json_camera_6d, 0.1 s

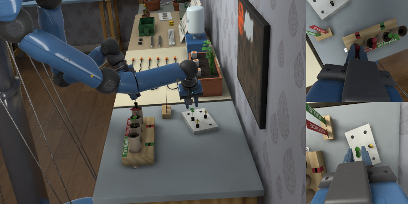R 165 8 1694, 13 60 79, 98 -17 -4, 28. L -74 -27 1647, 45 87 18, -52 42 -75, 15. Base. Camera 880, -9 -89 -45
{"right": {"position": [0.165, 0.008, 1.694], "rotation": [-0.116, -0.784, 0.610, 0.984, -0.174, -0.036], "gripper": 0.028}, "left": {"position": [-0.074, -0.027, 1.647], "rotation": [0.730, -0.241, -0.640, -0.515, 0.422, -0.746], "gripper": 0.015}, "base": [0.000, 0.000, 0.000]}

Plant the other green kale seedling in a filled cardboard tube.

{"right": {"position": [0.168, 0.021, 1.700], "rotation": [-0.116, -0.784, 0.609, 0.984, -0.174, -0.038], "gripper": 0.028}, "left": {"position": [-0.073, -0.014, 1.653], "rotation": [0.729, -0.241, -0.640, -0.515, 0.422, -0.746], "gripper": 0.013}, "base": [0.000, 0.000, 0.000]}
